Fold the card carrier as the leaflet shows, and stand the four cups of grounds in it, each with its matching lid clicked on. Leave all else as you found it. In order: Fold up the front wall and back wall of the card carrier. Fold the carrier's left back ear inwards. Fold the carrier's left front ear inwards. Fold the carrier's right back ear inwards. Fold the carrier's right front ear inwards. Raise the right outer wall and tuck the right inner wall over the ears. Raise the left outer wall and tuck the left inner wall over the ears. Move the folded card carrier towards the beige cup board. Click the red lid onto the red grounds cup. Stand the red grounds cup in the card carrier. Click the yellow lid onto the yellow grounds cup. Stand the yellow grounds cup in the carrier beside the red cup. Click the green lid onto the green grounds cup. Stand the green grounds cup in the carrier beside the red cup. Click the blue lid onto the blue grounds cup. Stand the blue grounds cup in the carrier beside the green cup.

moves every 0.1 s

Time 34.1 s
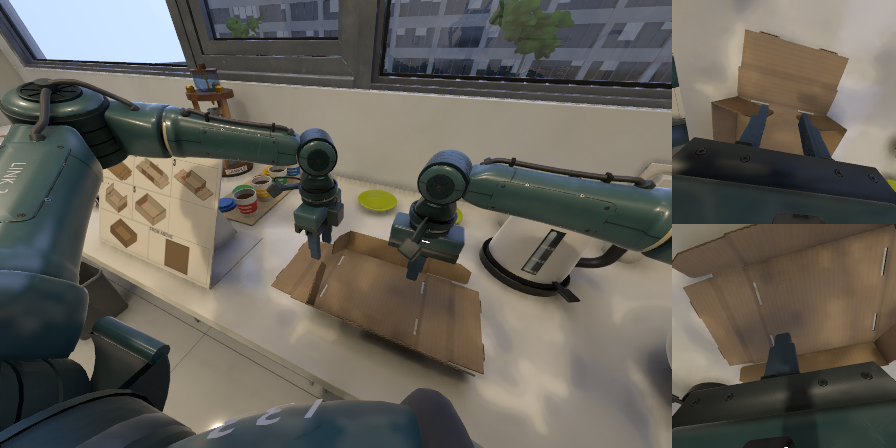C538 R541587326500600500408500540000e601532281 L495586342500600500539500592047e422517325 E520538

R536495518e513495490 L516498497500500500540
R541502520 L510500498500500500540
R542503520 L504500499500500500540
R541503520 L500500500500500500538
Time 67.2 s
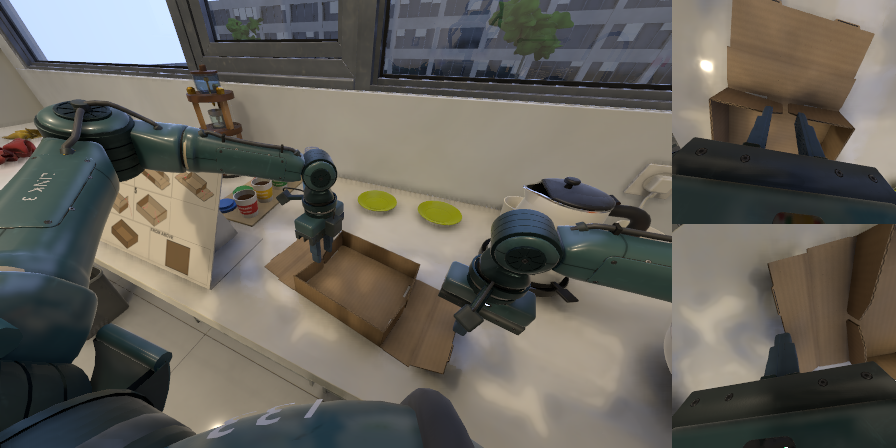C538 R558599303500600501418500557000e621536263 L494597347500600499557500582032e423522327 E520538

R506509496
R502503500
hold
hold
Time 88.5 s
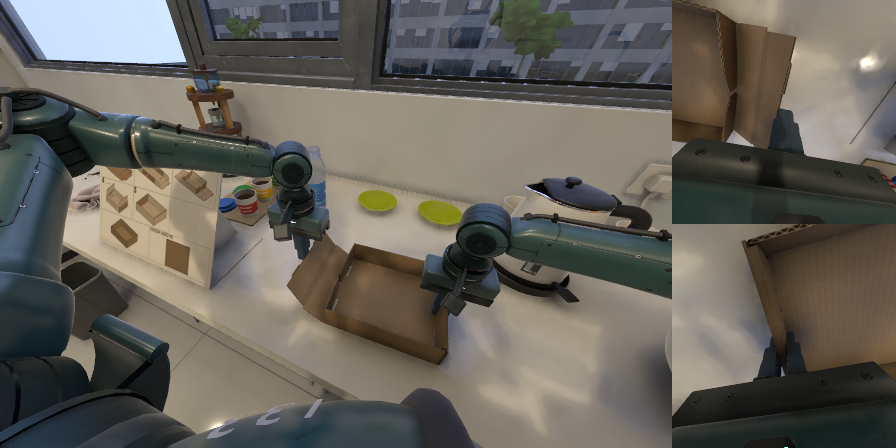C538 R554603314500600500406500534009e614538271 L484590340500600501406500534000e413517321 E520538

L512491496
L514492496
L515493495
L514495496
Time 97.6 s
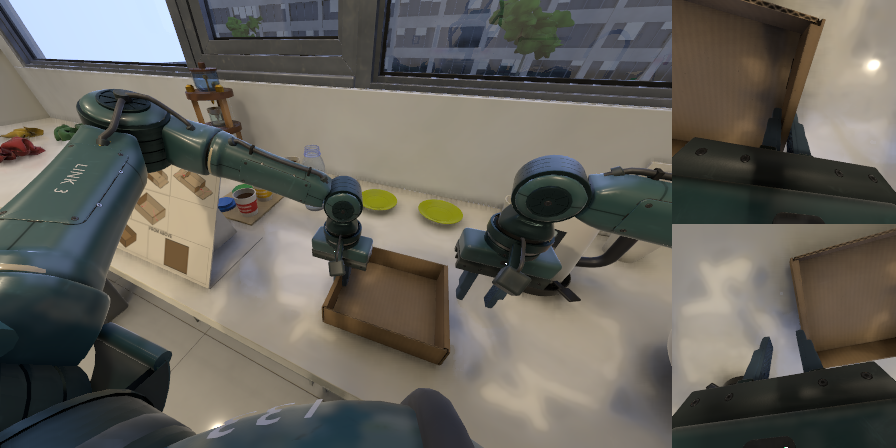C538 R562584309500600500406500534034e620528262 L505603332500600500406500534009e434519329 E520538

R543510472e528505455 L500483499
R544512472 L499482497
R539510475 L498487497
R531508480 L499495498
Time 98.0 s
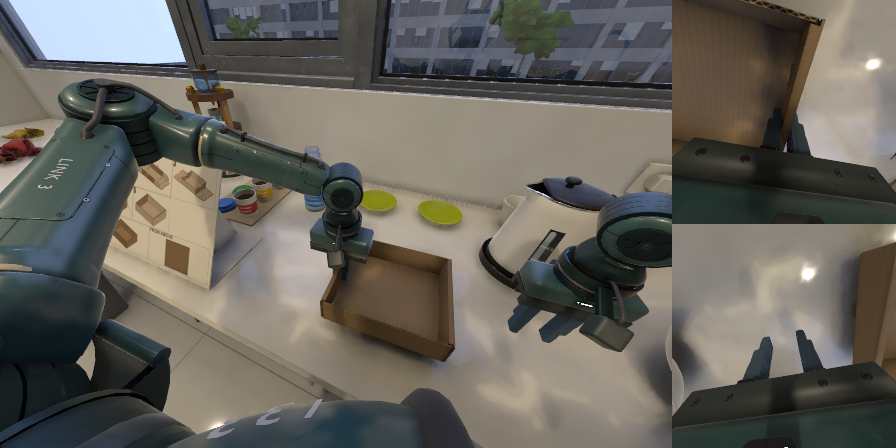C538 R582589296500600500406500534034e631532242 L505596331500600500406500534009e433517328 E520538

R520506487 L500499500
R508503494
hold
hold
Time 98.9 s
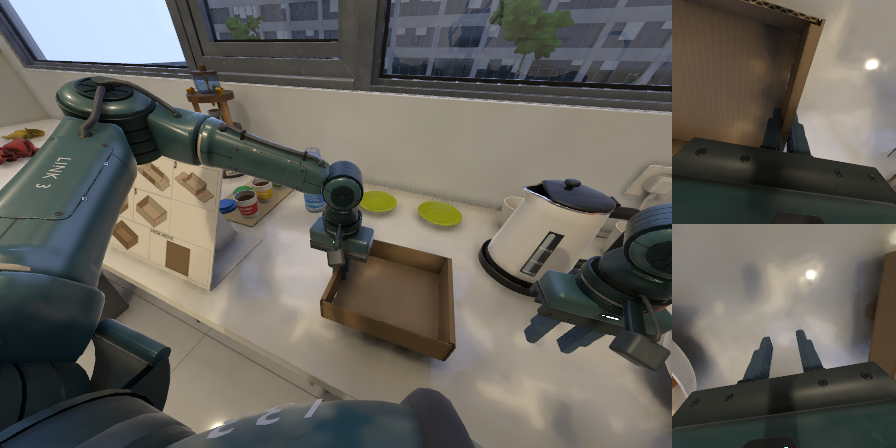C538 R585590294500600500406500533034e633533236 L505596331500600500406500534009e433516328 E520538

R500481500e500479500 L500481500e501479500
R500476500e500478500 L500476500e500478499
R500474500e500478500 L500474500e499478499
R500477500e500480500 L500477500e499480500
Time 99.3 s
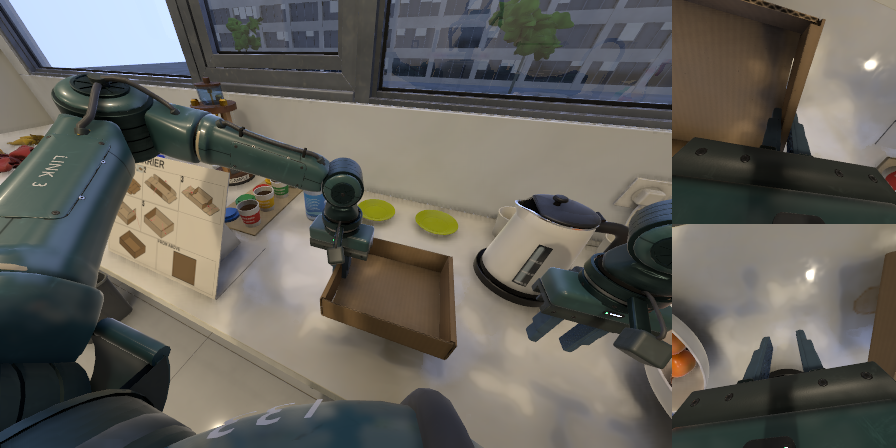C538 R585588294500600500406500533034e633533236 L505594331500600500406500534009e433516328 E520538

R500479500e500479500 L500479500e500479500
R500480500e500479500 L500480500e500479500
R500481500e500480500 L500480500e500480500
R500480500e500480500 L500480500e500480500
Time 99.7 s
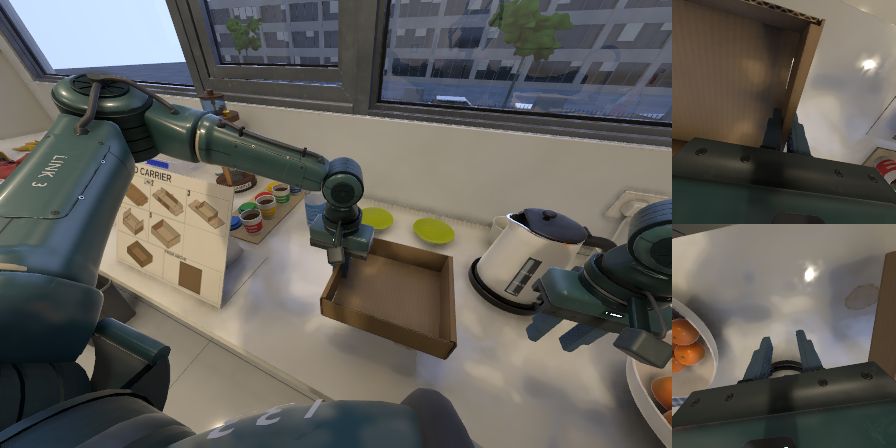C538 R585589294500600500406500533034e633533236 L505594331500600500406500534009e433516328 E520538

R500480500e500479500 L500480500e500480500
R500481500e500480500 L500481500e500480500
R500482500e500481500 L500482500e500481500
R500485500e500482500 L500485500e501483501
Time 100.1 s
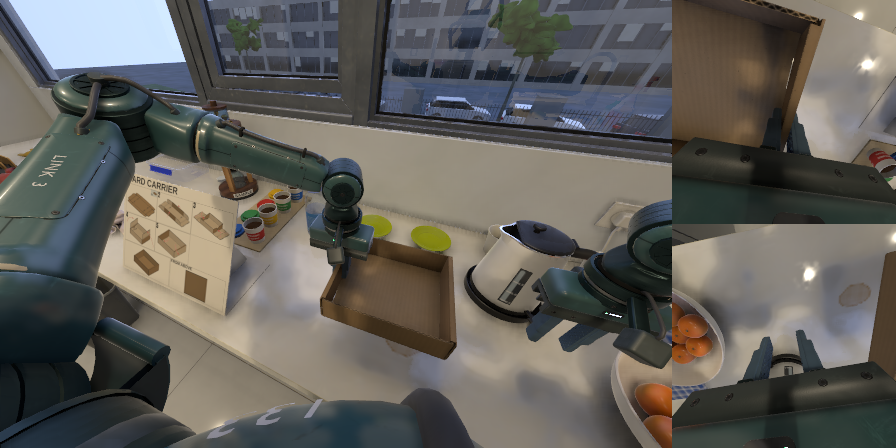C538 R585589294500600500406500533034e633532236 L505595331500600500406500534009e433515328 E520538

R500492500e500488500 L500492500e501489501
hold
hold
hold
hold
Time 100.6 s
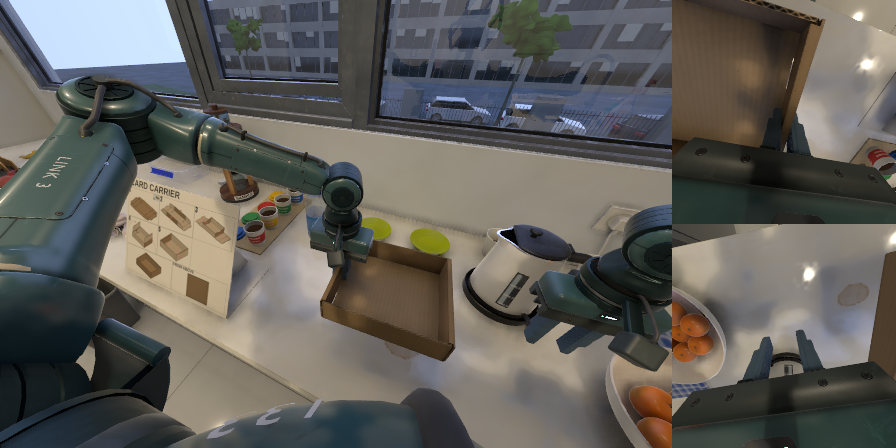C538 R585590294500600500406500533034e633533236 L505596331500600500406500534009e433516328 E520538

hold
E508500
E531501
E564503
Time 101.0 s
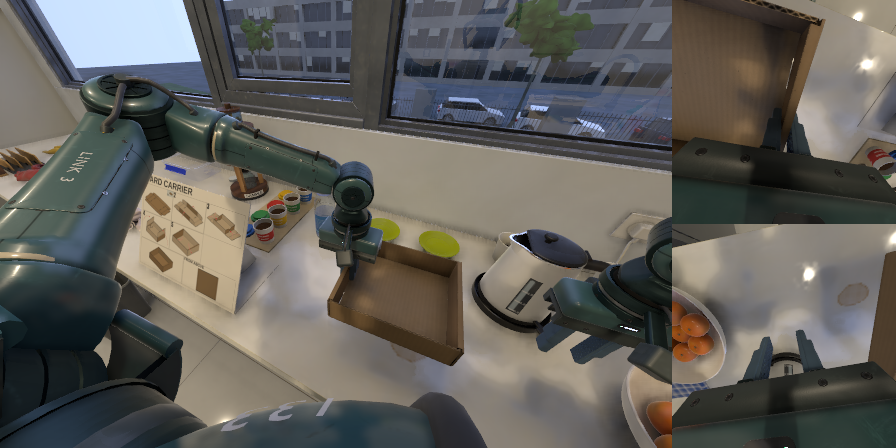C538 R590590288500600500408500540034e633533226 L512596331500600500409500541009e440516333 E524539

E594504
E612505
E612505
E594504
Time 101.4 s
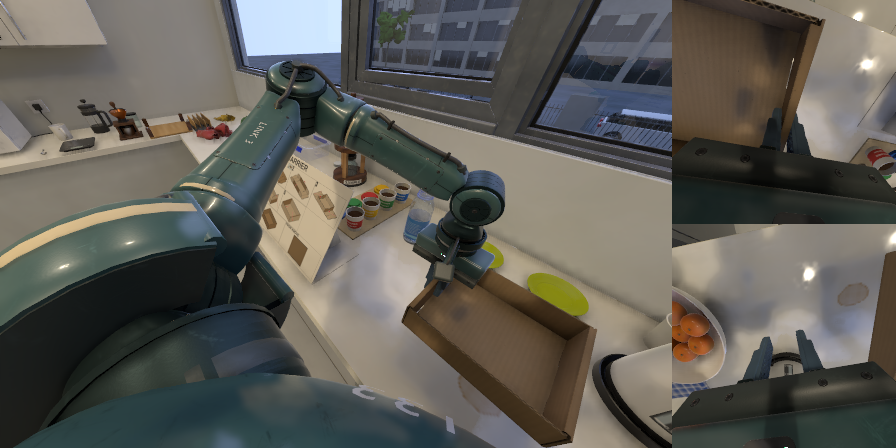C539 R605590248500600500432500574034e620532175 L551596319500600500433500574009e486515350 E548540

E561502
hold
hold
hold
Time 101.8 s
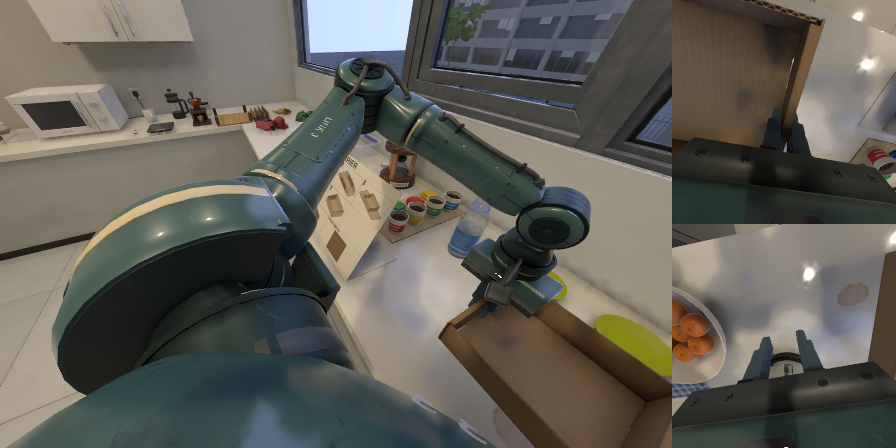C540 R606590226500600500449500586034e605532152 L568596307500600500450500586009e511515350 E560540

hold
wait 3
B499501499
B497503496
B495505492
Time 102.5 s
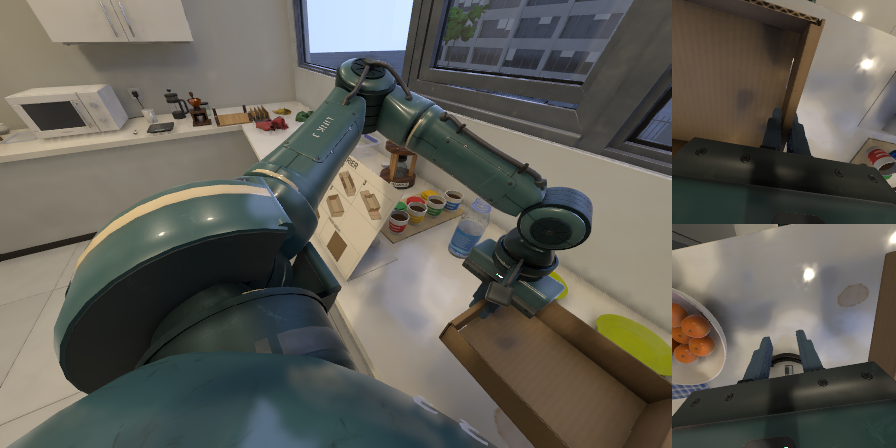C540 R606590226500600500449500586034e605532151 L568596307500600500450500587009e511515350 E560540

B493507489
B492510486
B490512483
B488514480
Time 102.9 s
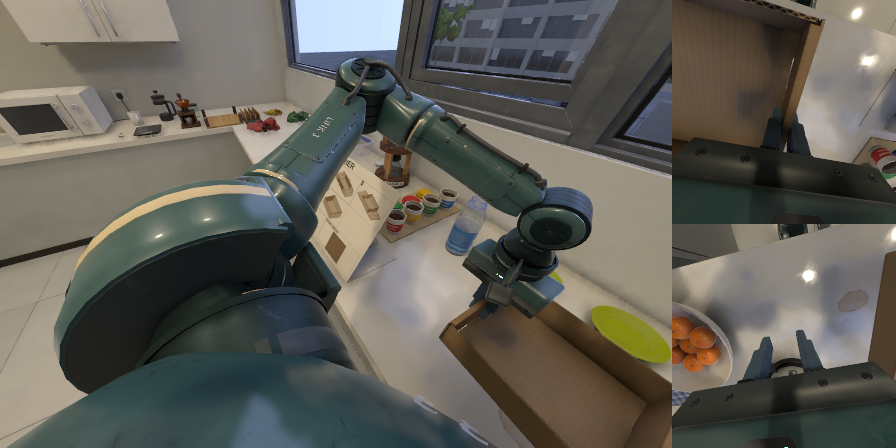C540 R606590226500600500449500586034e607532152 L568596307500600500450500587009e511515350 E560540

B486517477
B484519474
B482521471
B481523468
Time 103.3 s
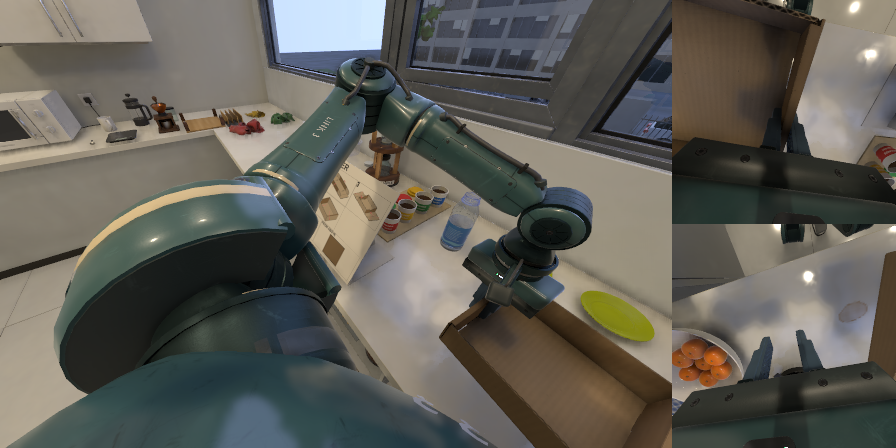C539 R606590226500600500449500586034e608532152 L568596307500600500450500587009e511515350 E560540

B480525465
B478526463
B477528461
B476530459
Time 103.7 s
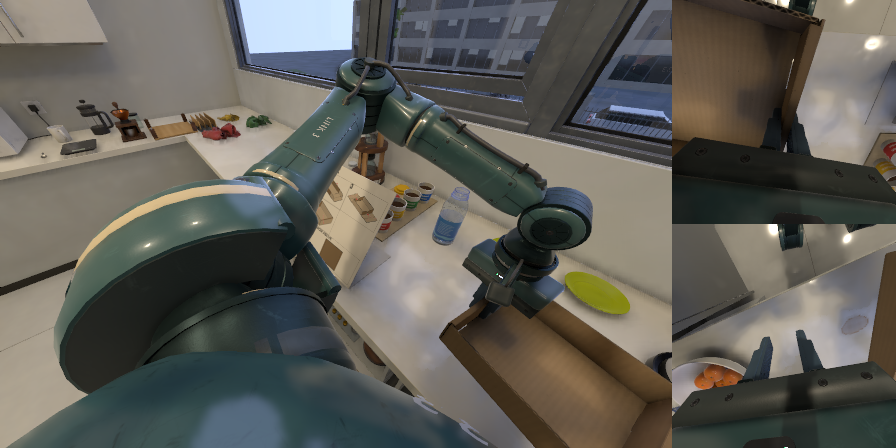C539 R606590226500600500449500586034e609532153 L568596307500600500450500587009e511515350 E560540

B474531456
B473533454
B472535452
B472536451
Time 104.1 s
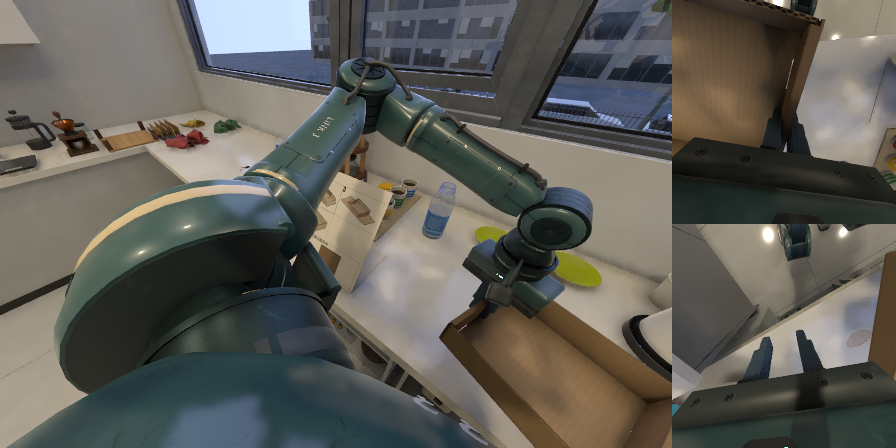C539 R606590226500600500449500586034e609532153 L568596307500600500450500587009e512515350 E560540

B471537450
B470538448
B469538447
B468539446
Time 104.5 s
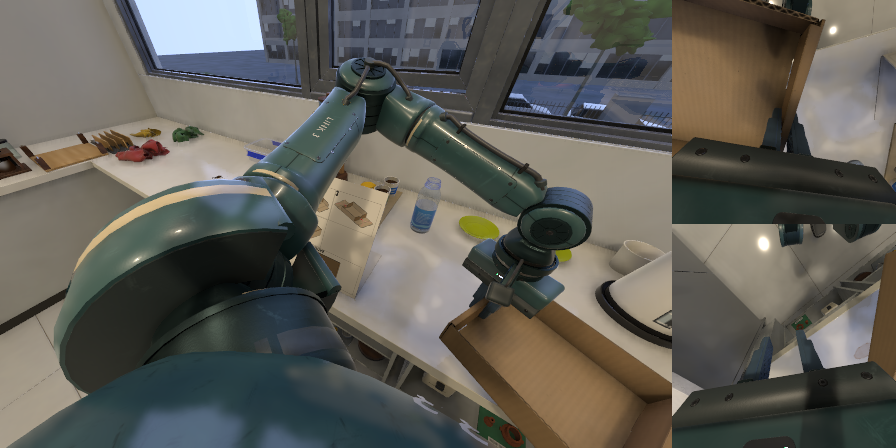C539 R606590226500600500449500586034e605532151 L568596307500600500450500587009e511515350 E560540

B468540445
B468540444
B468541444
B467542443
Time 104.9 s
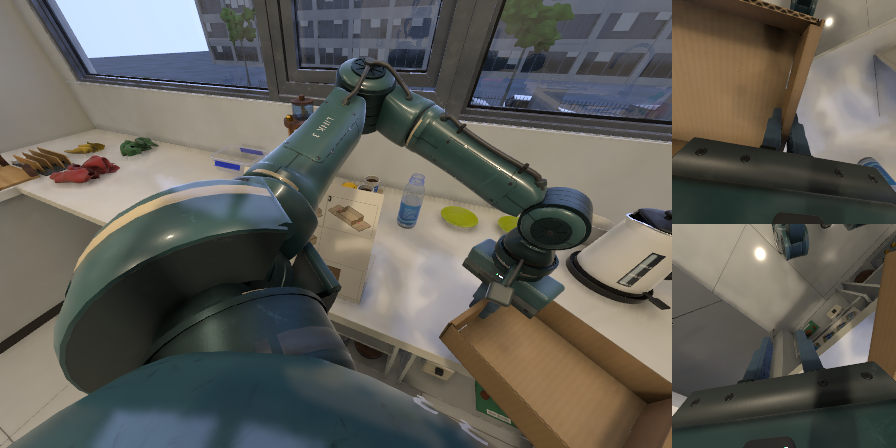C539 R606590226500600500449500586034e605532151 L568596307500600500450500587009e511515350 E560540

B468541444
B468540445
B468540445
B468540444
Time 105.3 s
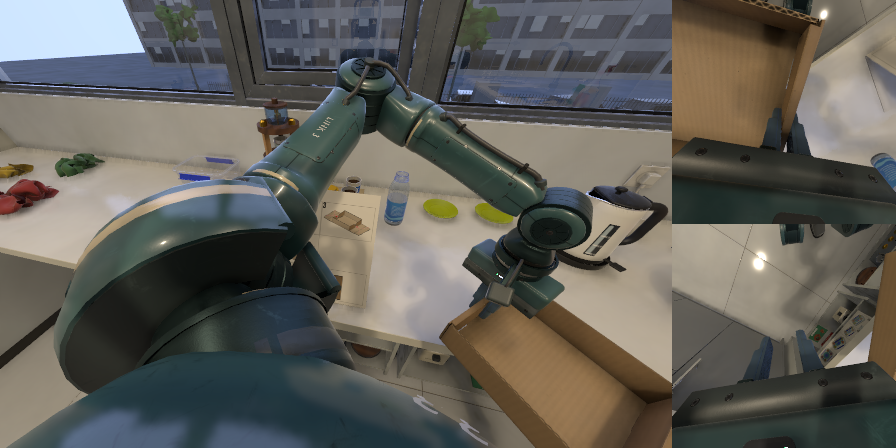C539 R606590226500600500449500586034e610532153 L568596307500600500450500587009e511515350 E560540

B468540445
B469539447
B470538448
B471537449
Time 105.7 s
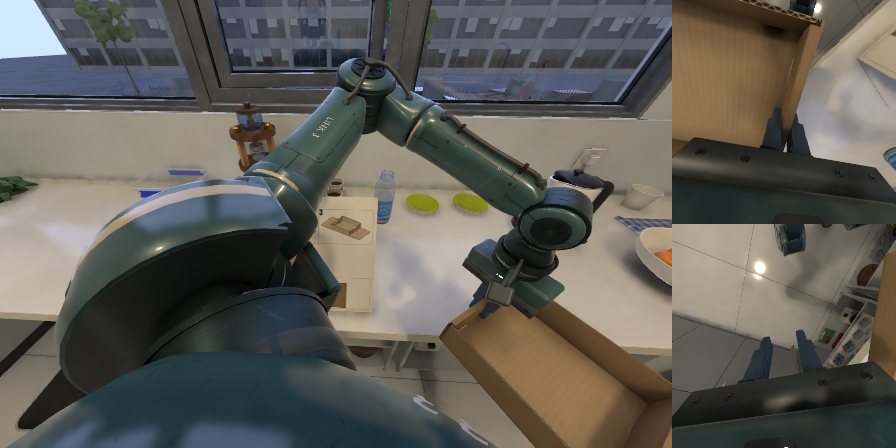C539 R606590226500600500449500586034e609532153 L568596307500600500450500587009e511515350 E560540

B472535451
B472534453
B473533455
B474532456
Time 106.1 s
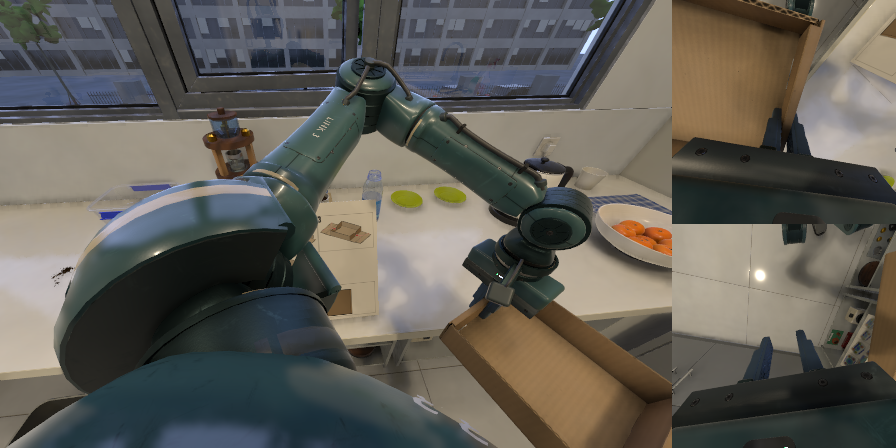C539 R606589226500600500449500586034e609532152 L568596307500600500450500587009e512515350 E560540

B476530458
B477528461
B478527463
B480525465
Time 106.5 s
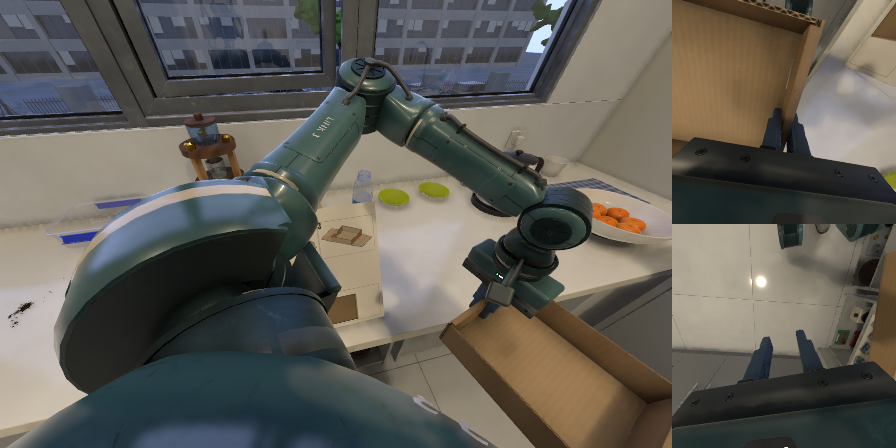C539 R606589226500600500449500586034e608532152 L568596307500600500450500587009e512515350 E560540

B481523468
B482520471
B484518474
B486517476
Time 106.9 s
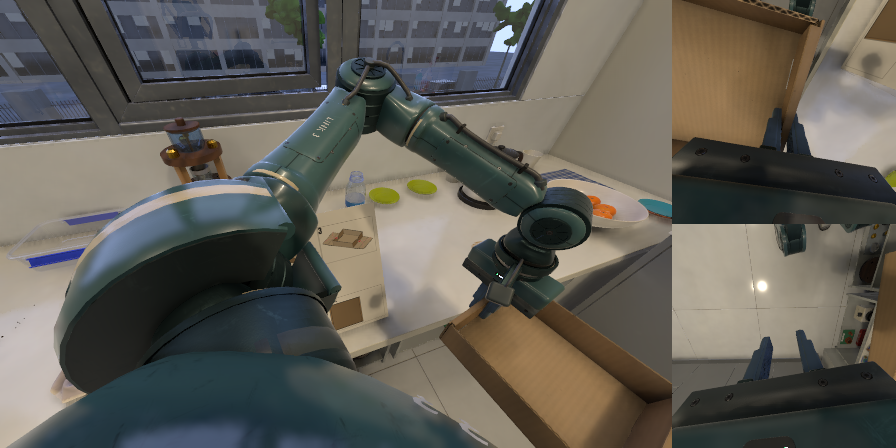C539 R606590226500600500449500586034e605532151 L568596307500600500450500587009e511515350 E560540

B488515480
B490512483
B492509486
B494507489
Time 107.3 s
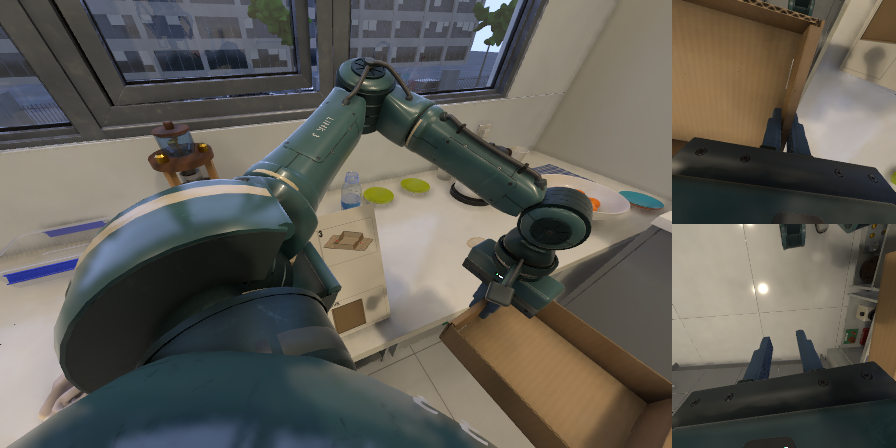C539 R606590226500600500449500586034e606532152 L568596307500600500450500587009e511515350 E560540

B495506492
hold
hold
hold
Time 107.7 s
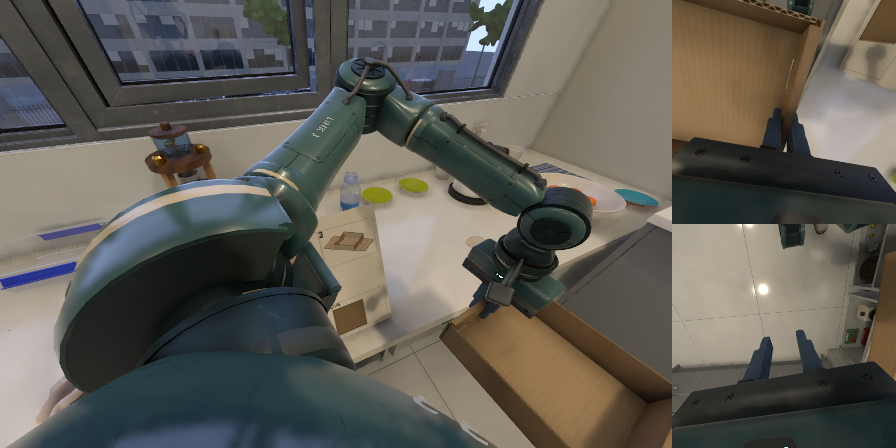C540 R606590226500600500449500586034e605532151 L568596307500600500450500587009e511515350 E560540

hold
hold
hold
Le499509503
Le498521507
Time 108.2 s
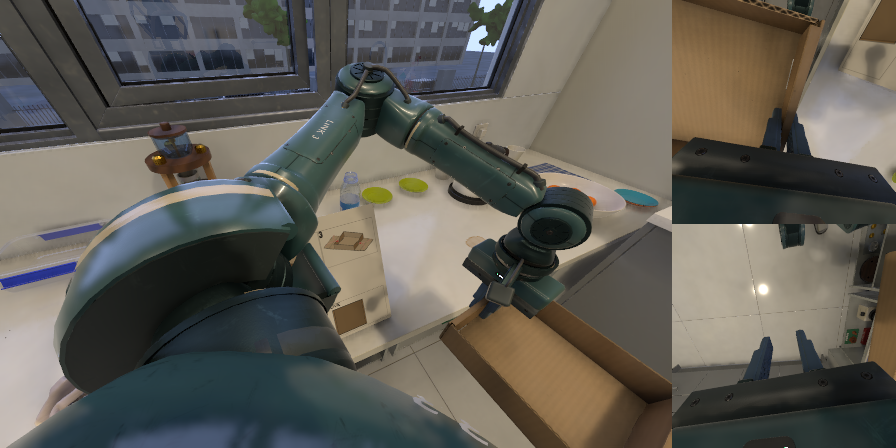C539 R606589226500600500449500586034e605532151 L568595307500600500450500587009e511517351 E560540

Le498528508
Le498529507
Le498526505
Le498526504
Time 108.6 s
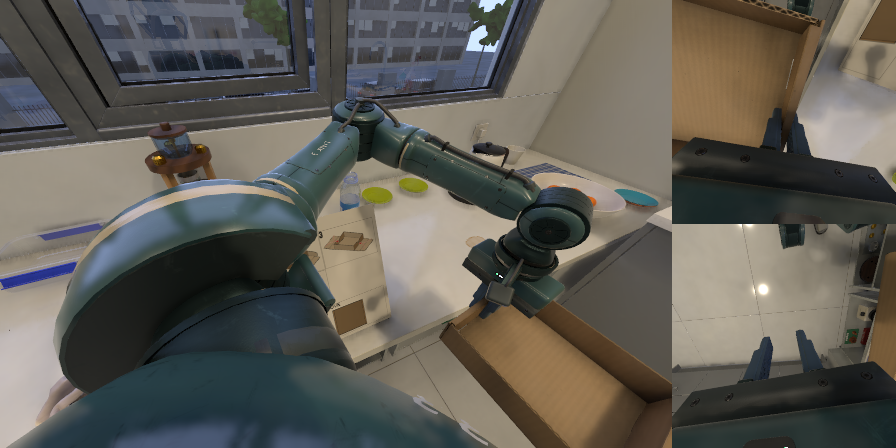C540 R606590226500600500449500586034e605532151 L568596307500600500450500587009e510529354 E560540

L500500500e498524503
Le498513502
hold
hold
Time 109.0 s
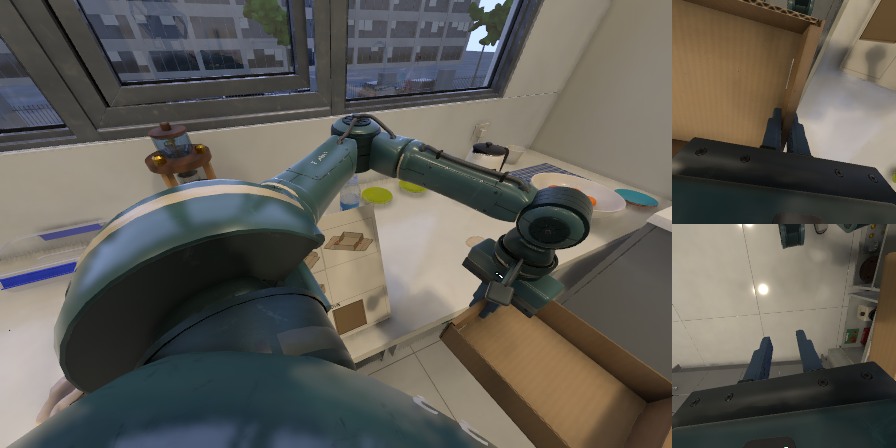C540 R606589226500600500449500586034e605532151 L568596307500600500450500586009e510535355 E560540

L500500500
hold
L499500504500498500500
L496502513500494500500
L492503524500489500500
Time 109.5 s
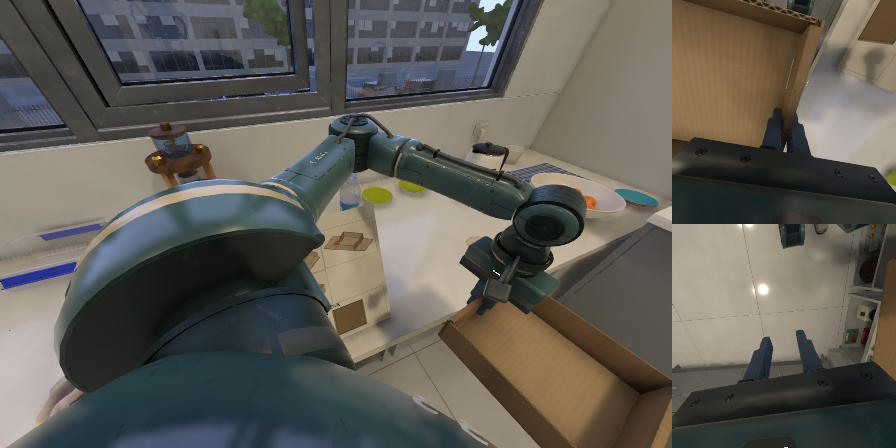C539 R606590226500600500449500586034e605532151 L567596309500600500446500584009e508535356 E560540

L490504532500486500500
L489505536500484499500
L489505538500483499500
L489504538500482500500
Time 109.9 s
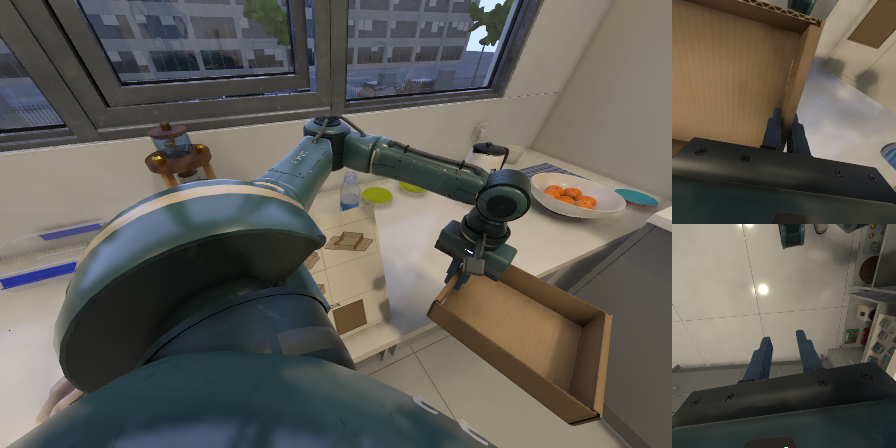C540 R606590226500600500449500586034e605532151 L562598325500600500427500569009e495537360 E560540

L489504537500482500500
L488505538500483500500
L488505538499483500500e477500504
L489505538500483500500e479498502
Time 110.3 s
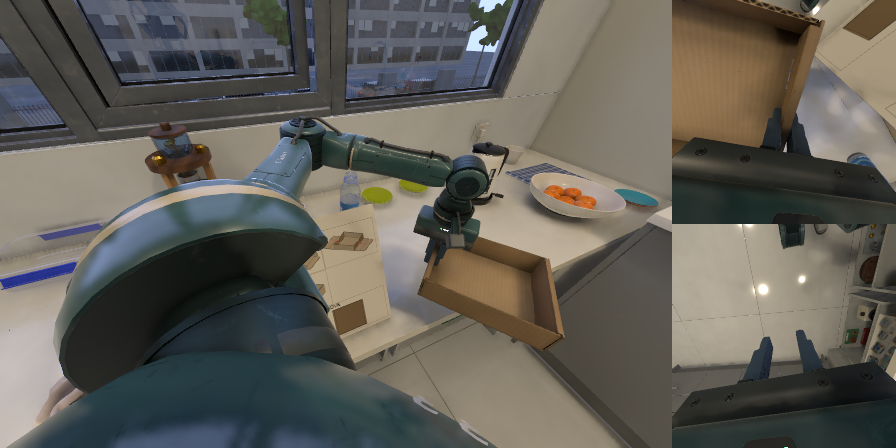C540 R606590226500600500449500586034e605532151 L557600342500600500411500547009e484538361 E560540

L489504537500483500500
L489505538500482499500
L489505538500483499500
L488504537500483500500
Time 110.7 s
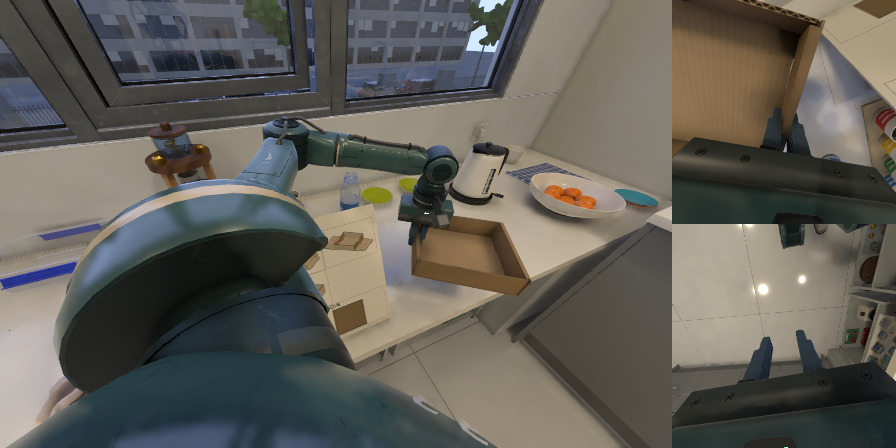C540 R606590226500600500449500586034e605532151 L552603359500600500402500521009e477538361 E560540

L487504536500482500500
L486503534500483500500
L483502531500483500500
L478500527500483500500
